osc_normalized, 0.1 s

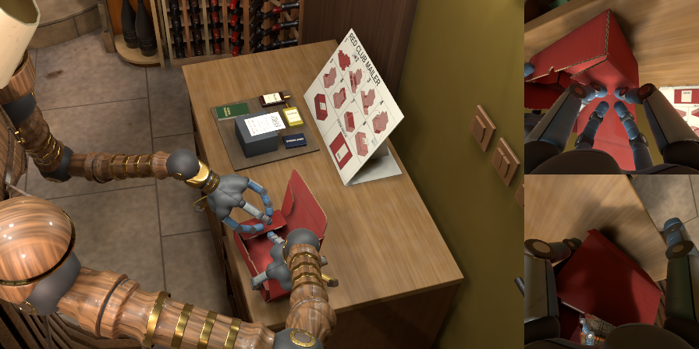R 607 -115 854, 1 29 -96, -100 5 0, 138, tips 0 -81 179, 121 0 175, 0 77 179, -123 0 175. L 609 52 910, 63 -38 -68, -10 82 -56, 23, tips 0 21 179, 24 -1 180, 0 -21 179, -20 0 179. Base. Camera 224 -901 2329, 24 59 -77, 93 -38 0

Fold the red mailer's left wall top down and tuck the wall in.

[0.000, 0.000, 0.000, 0.000, 0.000, 0.000, -0.26, 0.000, 0.000, 0.000, 0.000, 0.000, 0.000, 0.000, 0.000, 0.000, 0.000, 0.000, 0.000, 0.012, -0.023, -0.023, 0.077, -0.015, 0.007, 0.77, 0.000, 0.000, 0.000, 0.000, 0.000, 0.000, 0.000, 0.000, 0.000, 0.000, 0.000, 0.000, 0.000, 0.000, 0.000]
